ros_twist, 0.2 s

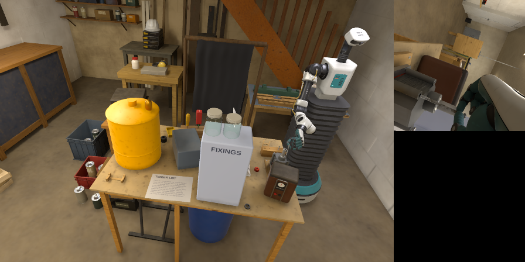R 631 -424 196, 39 -83 -40, 90 43 -1, 0, tips 18 38 106, 19 51 108, 6 45 63, -10 43 56, -22 42 51. Base. Camera 1765 -914 1038, -82 -7 -57, -12 99 5

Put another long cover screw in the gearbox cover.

twist: {linear: {x: -0.001, y: -0.003, z: -0.009}, angular: {x: 0.01, y: 0.00, z: -0.18}}
gripper: {position: 0.001}
thumb: {thumb_x: 0.000, thumb_y: 0.000, thumb_z: 0.000}
index: {index_x: 0.000, index_y: 0.000, index_z: 0.000}
middle: {middle_x: 0.000, middle_y: 0.000, middle_z: 0.000}
ring: {ring_x: 0.000, ring_y: 0.000, ring_z: 0.000}
little: {little_x: 0.000, little_y: 0.000, little_z: 0.000}
cmd_vel: {linear: {x: 0.000, y: 0.000}, angular: {z: 0.00}}
